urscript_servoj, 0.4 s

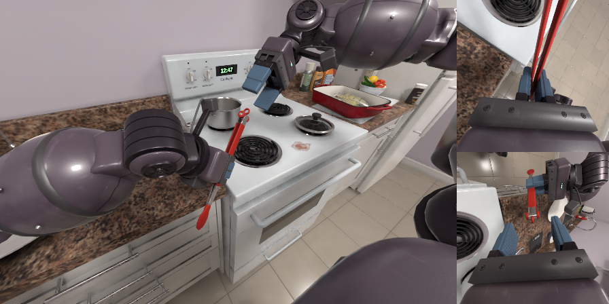R joints 73 102 -43 117 149 -74 19, 496 -282 1188, -13 70 -70, -21 67 72, 61. L joints 85 24 -57 124 55 -75 46, 448 -166 1064, 20 -67 -72, -91 -39 12, 12. Torso joints 187. Camera 220 -44 1307, 68 -40 -61, -51 -86 0
servoj([1.2723, 1.7801, -0.7570, 2.0418, 2.6035, -1.2887, 0.3251]) # right
rq_move(88) # right
servoj([1.4786, 0.4270, -0.9950, 2.1621, 0.9649, -1.3035, 0.8046]) # left
rq_move(224) # left
set_torso([0.187])

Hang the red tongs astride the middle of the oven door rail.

servoj([1.2435, 1.7236, -0.7770, 2.1400, 2.5304, -1.1678, 0.3853]) # right
rq_move(126) # right
servoj([1.4793, 0.4274, -0.9943, 2.1630, 0.9655, -1.3044, 0.8053]) # left
rq_move(238) # left
